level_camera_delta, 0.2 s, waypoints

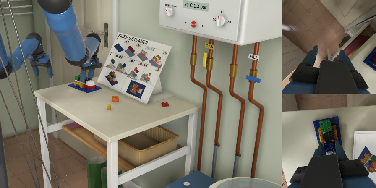R -278 623 1873, -21 96 19, 67 0 74, 41. L -524 634 1967, 8 94 33, 97 1 -26, 72. Base. Camera 677, 1 35 94, 100 -2 0

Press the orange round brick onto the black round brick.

R506480493500502500513 L500500500 B500500500
